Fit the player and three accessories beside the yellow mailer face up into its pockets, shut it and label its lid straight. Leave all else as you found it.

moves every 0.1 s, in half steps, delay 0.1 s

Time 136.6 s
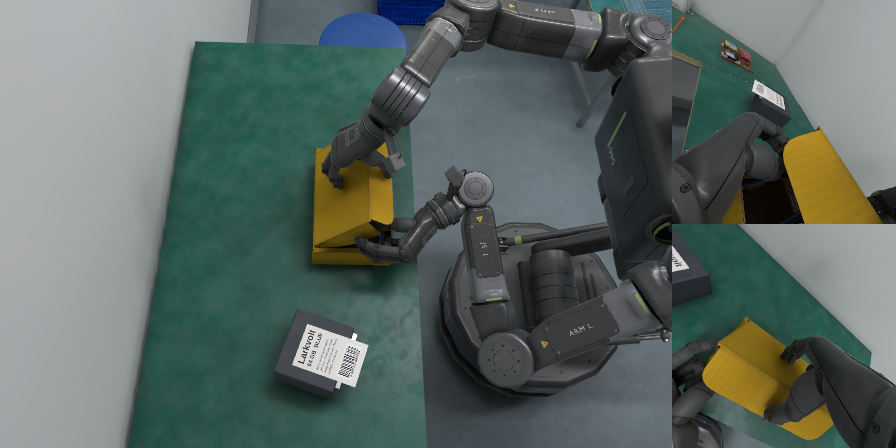C564 R515722378529596500404529500077t514498624i524588625m507591625r490540566l478539559e565687445 L517733353404526513512494599000t516460624i524447624m507447626r490457556l479458550e582741300

R487512502t501511501i500498500
R494508501r500500497l501500497
Rt501509501m500499501r500500497
Rl500500498
Rt501506501m500501501r500501498l500501498
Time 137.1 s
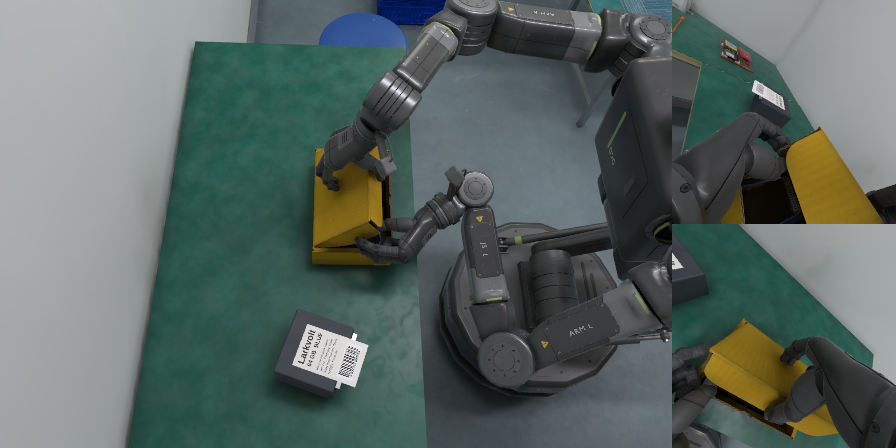C564 R513723378529596500404529500072t514500624i524586625m507588625r491540561l479539555e565688444 L517732353404526513512494599000t516460624i523447624m507447626r490457556l479459550e582741300

Rt501504501i500501501
Rt500502500i500501500l501500500 L501506502t502489496i500503499m499508496
R503504501500500500500t500501500i500499500m500499500r500499501l500499501 L501506502501500502500t501500500i500500501m500501500e510510502
R505506502500500504500t500501500i500500499m500500499 L504508503t500501500i500499500m500499500e514516502
R510508502500500509500t500501501i500501500m500501500 L507510501500502504500t500501500i500498500m500499500e518520500
R512510501499500512500t500502500 L520508500t500501499i500498499m500498499e522526499
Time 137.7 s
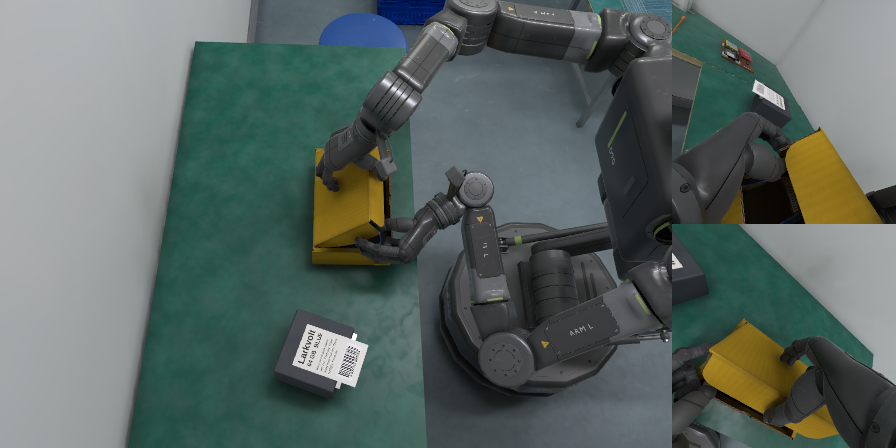C564 R514723378527596500404527499077t514496624i524587625m507589625r491540561l479539555e565688445 L517732352404525513512493599002t516462624i524446625m507446627r490457556l479458550e583743301

R512510501499500512500 L536506496500500504500t500502499i500497499m500498499e529532500
R510512502500502513500t501504501i500498500m500499500r499500505l500500504 L548500489495502504500t500508500i500491500m500490498r500502504l500501504e535534490
R512514501501502517500t501508502i500495501m500496500r499500504l500500503 L548488475488506503500t500512501i500486501m499484498r500501503l500501503e540526472
R514518502501502522500t501509502r500501500l500501500 L538488453478514501500i500490501m499489500r500502506l500502505e547516440
R516522501499500527500t501510502i500496500r500500497l501501497 L520488431467520500500r500500504l500501503e558504406
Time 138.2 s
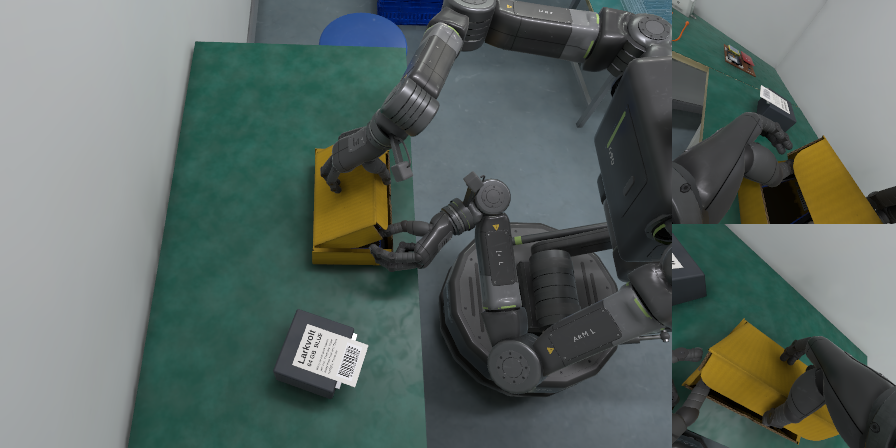C564 R516726378515599500401515500078t514495624i524587625m507589625r490540565l478539558e566690450 L526732349404524515515499599025t515472624i524433625m507431625r490458559l478460554e592749295

R521530501499500531500t501509501r500500497 L505490412457526498500t500500499m499501500r500500503e571488378
R525538501501500535500i499496500m499497500r500500497l500501498 L496488402451530499500m500501500r500500502l500500502
R525540501499500531500r500501498l500501498 L493492401448532498500t500499500m500501500r500500502
R525538501499500521500t500506501r500501498 L491492400446532499500
R529534502500500504500l500500499 L491490402446532499500r500501501l501500502
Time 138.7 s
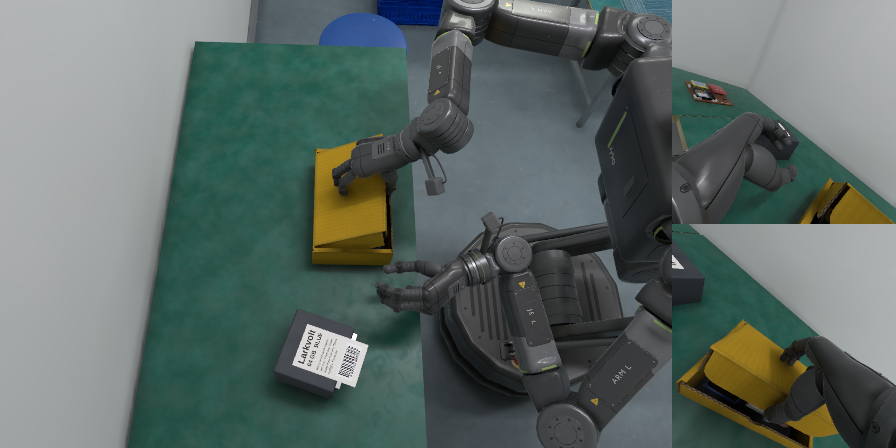C564 R519733378487599500401487499074t514499625i523587625m506589625r490541560l478541554e568696457 L527730327410533527539535585029t515475624i524431625m506431625r490459564l478461558e610736261

R534526502501500488500t500505500i500495500m500497500r500501498l500500499 L491490402448532498500r500501501
R541520503500500482500t501507501m500494500e501504502 L491490402448532498500r500501501
R547516502499500485500t501506500i500499500m500496500e502502504 L491488402448532498500
R550514503499502489500t500499499i500506500m500503500r500499508l501498506 L493488406446532499500r500500501
R547514502i500507500 L491486407446532499500
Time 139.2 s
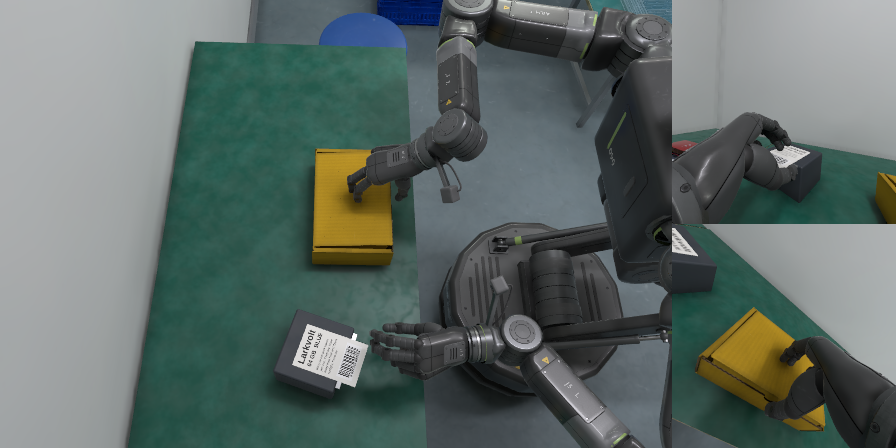C564 R528738378492600500400492499067t515506625i524587625m506589625r490542558l478541553e568697457 L524729302419549532558566548029t515475624i524431625m506431625r490460565l479461559e631703241

R537512503i500506500m500503501 L494496421445532497500
R526510503i500501500 L497506446447532496500
R517508503i500499500m501498501l500500501 L501520478450530497500
Ri500498500m501495500 L502532510454528497500
Rm500493500 L505536529462524498500
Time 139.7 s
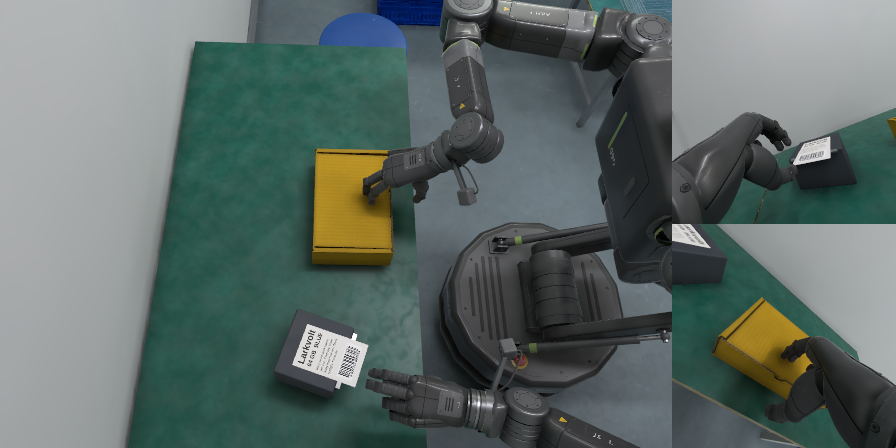C564 R534739378494600500400494500077t515503624i524592625m506597625r490541566l479539560e568699458 L524732288428564527566575497029t515475624i524431625m506431625r490460566l479461559e638692239

Rm500492500 L504528531473518499500
Rm500491501 L504514522485510501500
Rm500491501 L503504512
Rm500491501
hold
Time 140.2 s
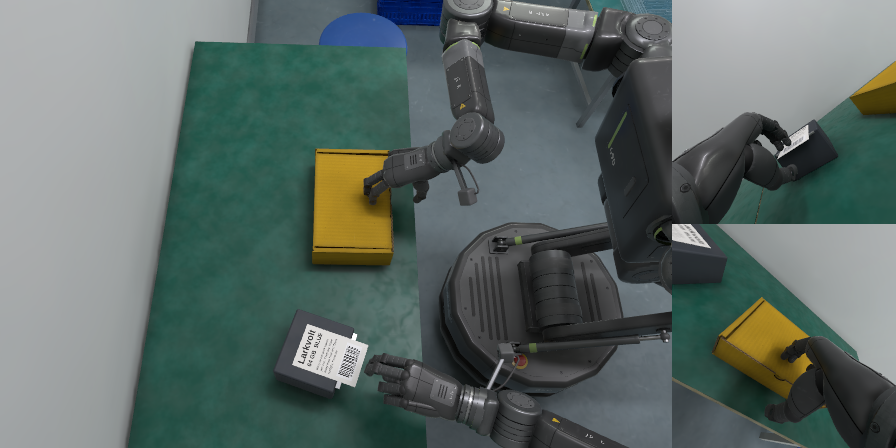C564 R534739378493600500400493500075t515503624i524591625m507594625r490541566l479539560e568699458 L524737292431569523565572477029t515475624i524431625m506431625r490460566l479461559e636695240

Rm499491500
Rt500504500i500497500m499494500 Lt500497500i500502500m500503500
R505500502t500509500i500492500m500492500 L495498504t500495500i500504500m500505500
R505490506t500513500i500488500m500488500 L490498507t500495500m500505500
R501472517498498496500t500512500i500488500m500488500 L478498510499500498500t500495500i500504500m500505500
R497450532499496498500t500511500i500488500m500488500 L469498515t500496500i500504500m500505500
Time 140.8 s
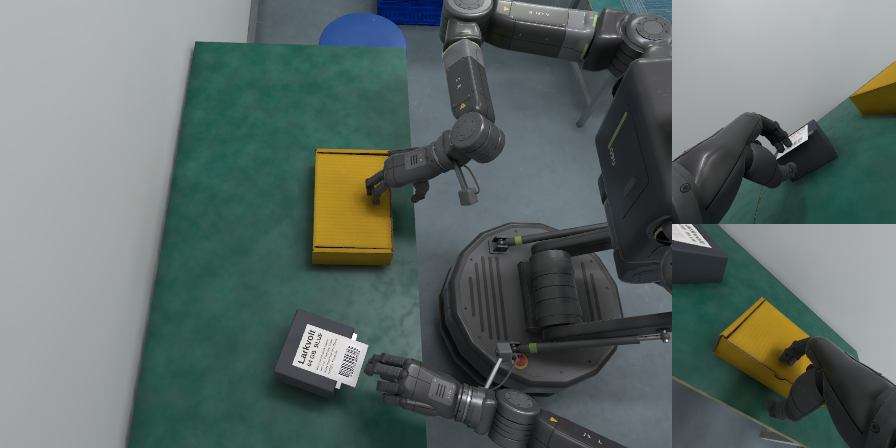C564 R535739379495600501400495500054t515513624i524581625m506582625r490541566l479539560e568698459 L523738293432569524565572478020t515470625i524435625m506436625r490460566l479461559e635697240

R485434553499492498500t500509500i500490500m500488500 L464496517t500495500i500504500m500505500
R473430570499484498500t500503500i500495500m500495500e528462569 L467498515t500495500i500504500m500505500
R458434584501476497500t500502500i500497500m500496500 L476498511t500495500i500504500m500505500
R450438590501468497500t500498500i500499500m500499500 L486498509t500495500i500504500m500505500
R443440591501464497500t500503499i500497499m500497499r500500499l500500499 Lt500496500i500504500m500500499
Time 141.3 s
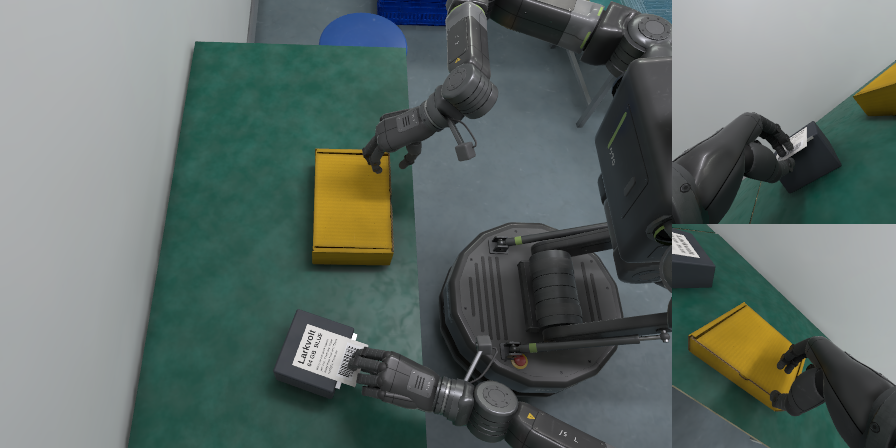C564 R528723394497600500401497486033t515522624i524570626m506571625r490541566l479539560e576690475 L515738296432570523566572477007t515465625i524441625m506444625r490460566l479461559e629703241

R440442593499462498500t500501500i500499500m500499500r500499500l501500500 Lt500499499i500505500m500499500
R438444593499464498500t500502500i500499500m500499500l501500500 Li500505500
R440444593501464497500t500505500i500497500m500498500r500500498l500500499 L500498500t500496499i499500500
R445448586502464499500t500501500i500501500m500500501r500501500l499500500 L500490500t501490498i499501499m500502499r500500499l500500499
R451454574502468499500 L498482501t501485496i499502498m500504498r500500497l500500497
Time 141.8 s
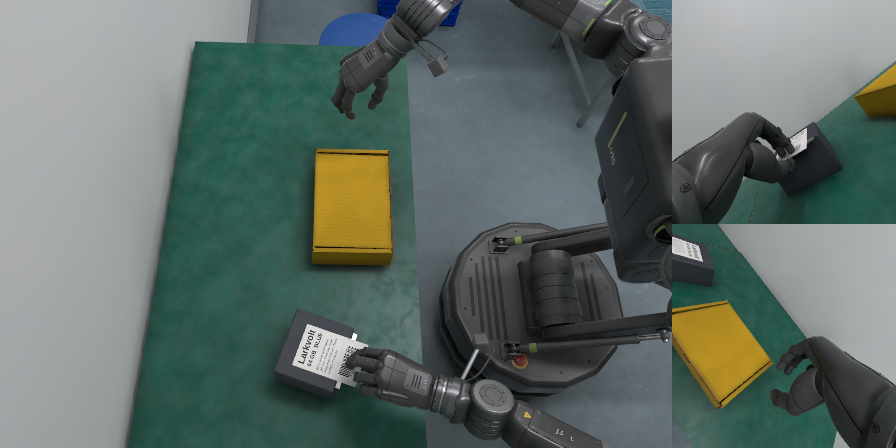C564 R513709417500600500410499456027t515526624i524567625m506568625r490540565l479539559e583688485 L514737296432570523566572477005t515465625i523445626m506444625r490460566l479461559e629703241

R463466557502476499500i500502500m500501500r500500501l500500501 L495470503t501486496i499505498m499505498
R476476538500484500500 L491462504t501491497i499506498r500500497l501500497
R491488518 L491454504t501494498i499507498m499505498r500500497
L491446504r500500497l501499498
R504498503 L489442505r500500497l500500498
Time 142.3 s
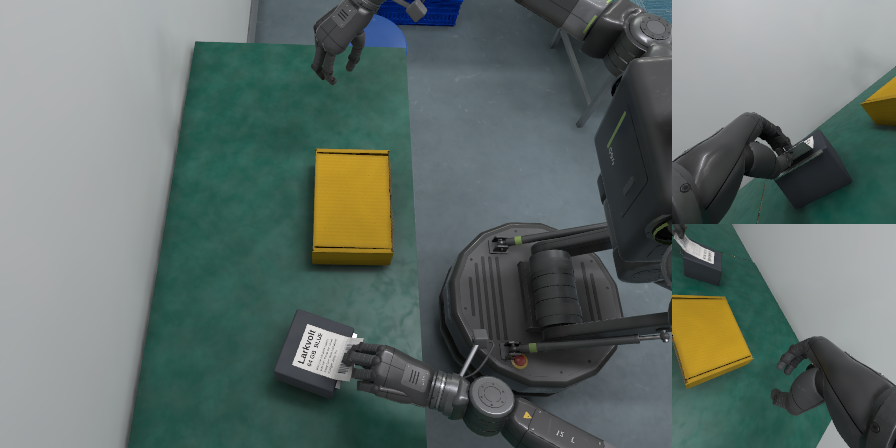C564 R506703427500600499418500443029t515525624i524569625m506569625r490540566l478539560e582686484 L512729297432570523566572477000t515457623i524446625m506445625r490460561l479461555e627699241

L488436508t500493498m500504498r500500497l500500498
L492436517500498500500l500500498
L499440531501496502500r500499498l500499498
L506460555501494502500
L512474576502490504500
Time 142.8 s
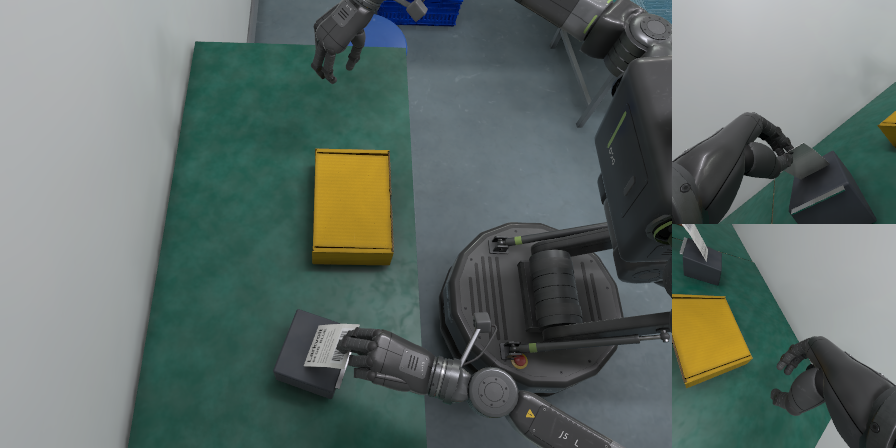C564 R506703427500600500418500443029t515525624i524569625m506569625r490540566l478539560e582686485 L510715301431569522566572479000t515458624i523447625m506446624r491459558l479460552e624696242

L516486594503488505500i499506498m500505498r499499499l500499499e446514517
Re500492500 L518494604503488507500
L518496609503488507500
R501496502500500500500 L517500607503486505500t500492497r500499499
R503498501 L516500605503486505500
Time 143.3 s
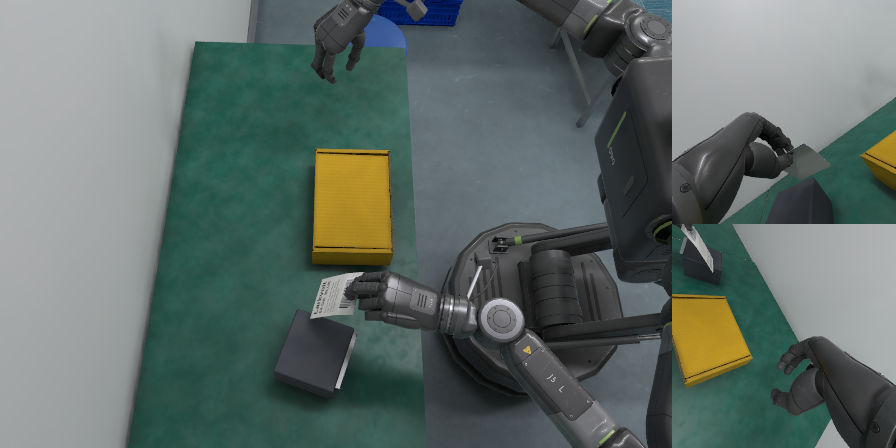C564 R506703427500600500418500443029t515525624i524569625m506569625r490540566l478539560e583685485 L514713325426565517564576487000t515458624i524447625m506446625r490458557l478458551e606702249

L512502600503486505500e404536568
L510504597503488505500e405534580
L508504596503488505500e410534587
L507508594502488504500e416536595
L506508592502488504500e426534601
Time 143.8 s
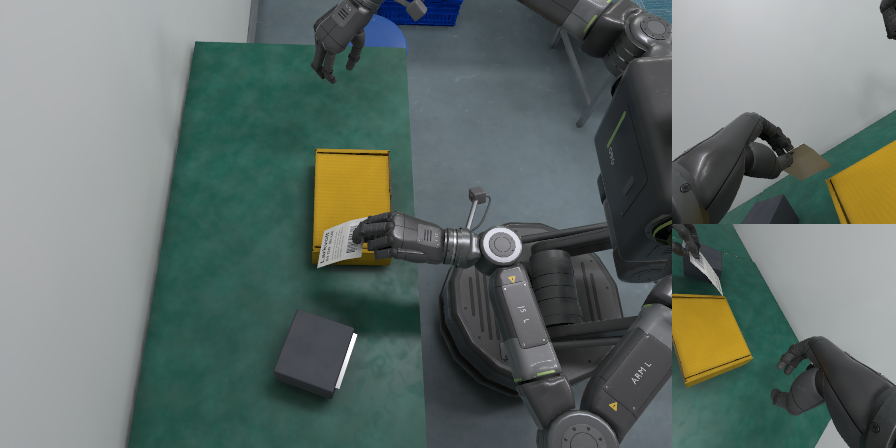C564 R506703428500600500418500443029t515525624i524569625m506569625r490540566l478539560e583685485 L516714350422562510562579496000t515458624i524447625m506446625r490458556l478458551e584711269

L506508592502488504500e435532606
L503506591501488506500e445528608
L504506584501490506500e456522603
L505506575502490504500e467520593
L504504556502494504500e480514569
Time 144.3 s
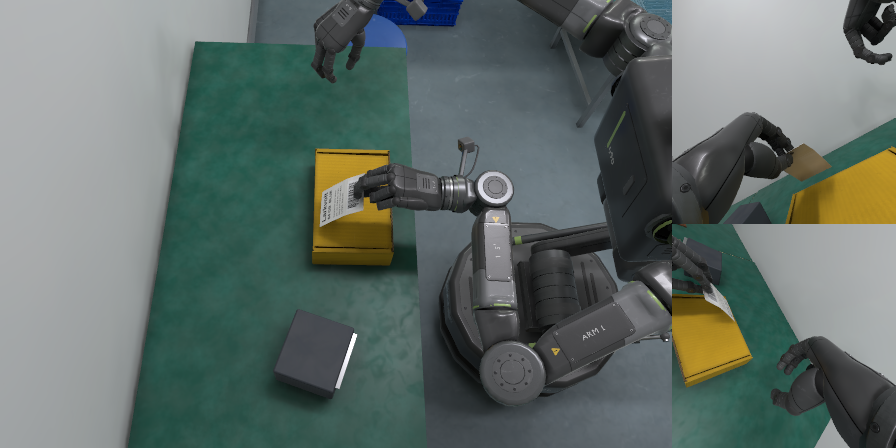C564 R506703428500600500418500443029t515525624i524569625m506569625r490540566l478539560e583686485 L516716372419559503559581503000t515458624i524447625m506446625r490458556l478458551e571717295

L502502537501496502500e489508547
L503502516e495504522
L502498504e497500508
hold
hold
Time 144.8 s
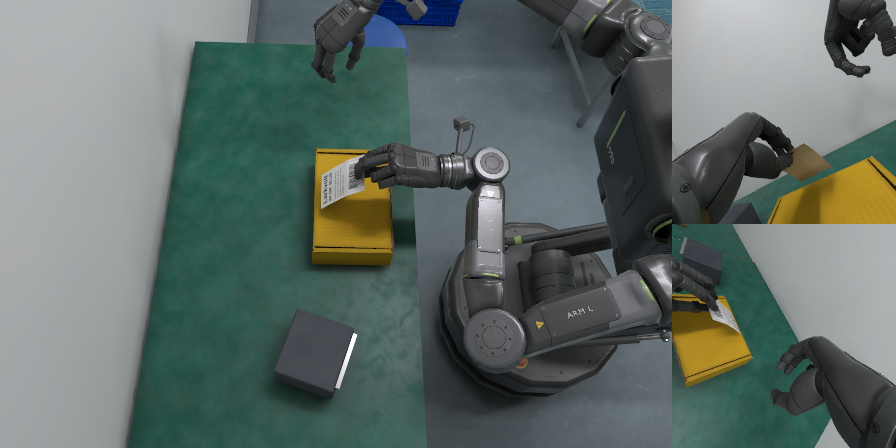C564 R506703428500600500418500443029t515525624i524569625m506569625r490540566l478539560e583686485 L517717379419558501558581505000t515458624i524447625m506446625r490458556l478458551e569718301

hold
hold
hold
L502498495
hold
hold
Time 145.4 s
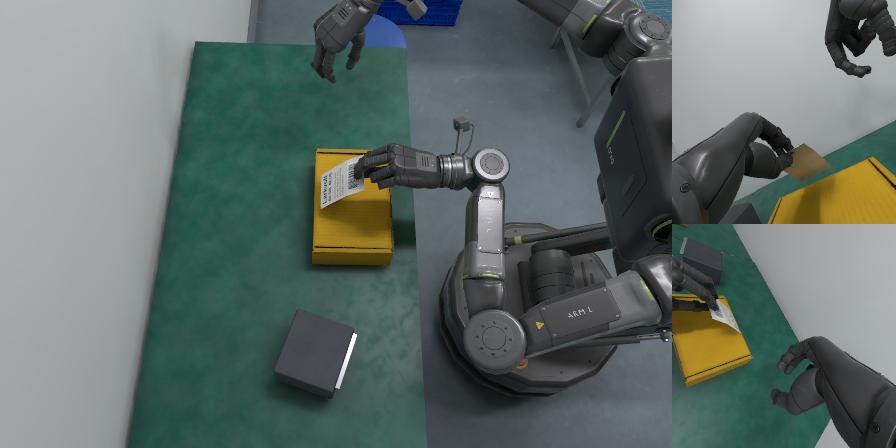C564 R506703428500600500418500443029t515525624i524569625m506569625r490540566l478539560e583686485 L516717379419558501558581505000t515458624i524447625m506446625r490458556l478458551e569718300

L501498497t500493498m500505497r500499500
hold
hold
R501502493 L504500498
R501506488500498500500 L504504498
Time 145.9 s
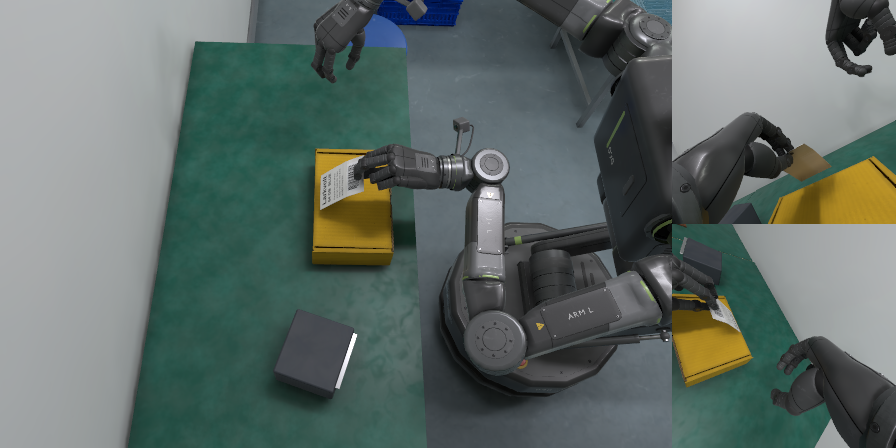C564 R506703428500600500418500443029t515525624i524569625m506569625r490540566l478539560e583686485 L516717379419558501558581505000t515458624i524447625m506447624r490457556l478458551e569718300

R501514479500496500500 L504510500
R503520474500494500500 L506512499498498501500
R503528468500494500500 L506514499
R501530464500494500500 L505514497
R502530462501494502500 L505514497
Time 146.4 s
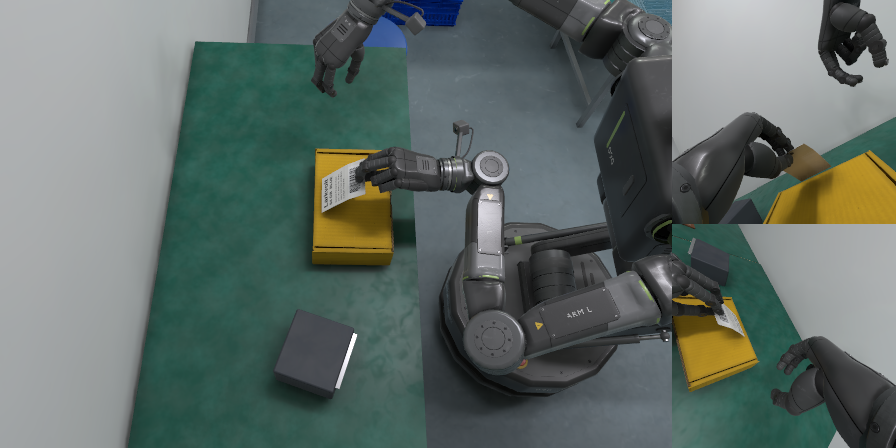C564 R506709421500600499420500440029t515525624i524569625m506569625r490540566l478539560e581689483 L517720379418558500558582505000t515458624i524447625m506447624r490457556l478458551e570720301

R502530462501492502500 L505514497
R503532463500492500500 L511518499
R503532463500494500500 L517520499
R503532463500494500500 L522524499e504510500
R502530462500492500500 L522528499
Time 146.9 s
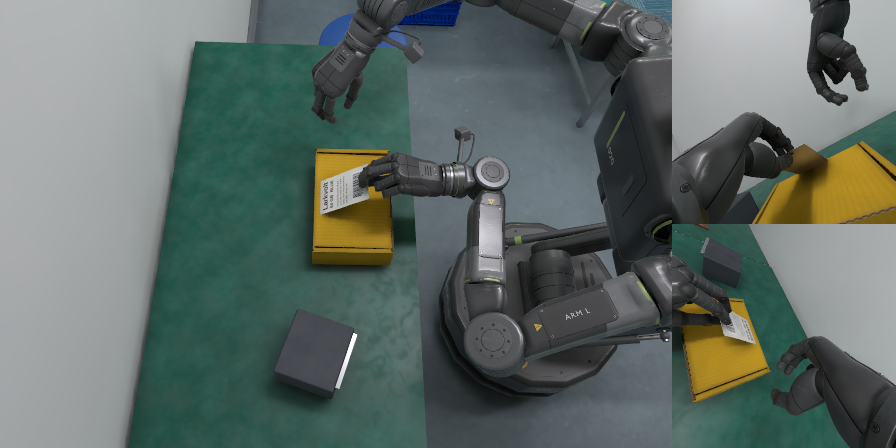C564 R506718412500600500424500435029t515525624i524569625m506569625r490540566l478539560e578693479 L520726379418558500558582505000t515458624i524447625m506447624r490457556l478458551e571723301

R503532463500492500500 L519530498
R503530463500494500500 L519530498
R502528466500494500500 L517528499
R502524471500494500500e491506485 L513524498
R501518478 L508518498
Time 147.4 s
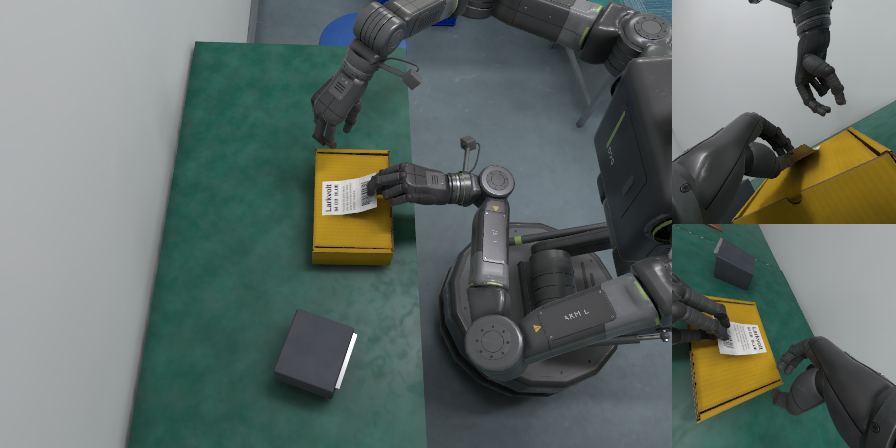C564 R506726404500600500428500430029t515525624i524569625m506569625r490540566l478539560e576696475 L524733379418558500558582505000t515458624i524447625m506447624r490457556l478458551e573728301

R502510486 L506512499
R503504492
hold
hold
hold
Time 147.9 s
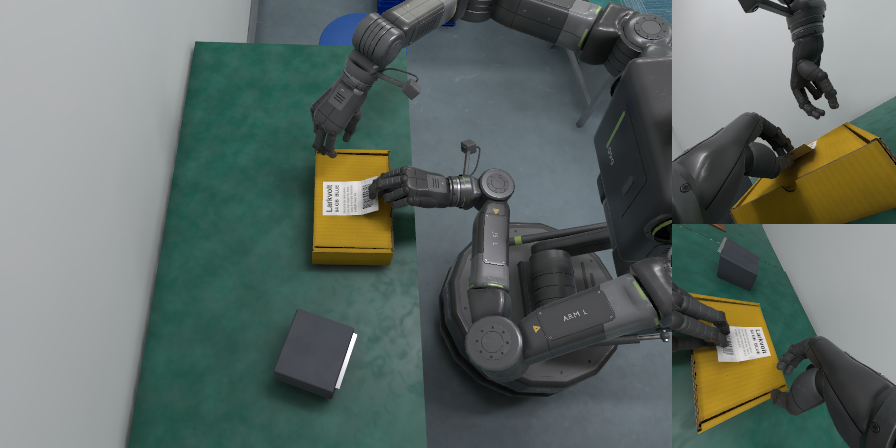C564 R506728402500600500429500430029t515525624i524569625m506569625r490540566l478539560e575696474 L525735379418558500558582505000t515458624i524447625m506447624r490457556l478458551e574729301

hold
R504508463504498498500 Lt500494498i499505498m499503498
R505522427507498497500 L499498498t500498499i500502499m500501499
R508532399 Lt500501500i500499500m500499500
R506534400 L498496496t500501500i500498500
R507536421 L499494498t500502500i500498500m500498500
